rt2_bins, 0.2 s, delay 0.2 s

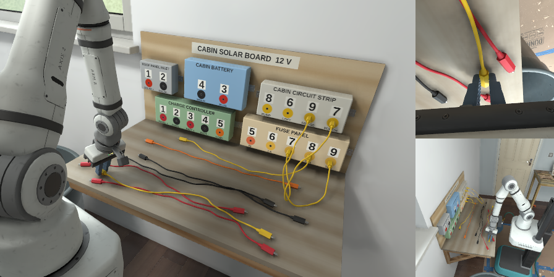R 354 226 22, 3 40 -92, -100 8 0, 13. Camera -70 -435 547, 75 47 -48, 55 -83 6

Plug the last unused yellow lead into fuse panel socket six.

0 133 110 149 121 129 110 255
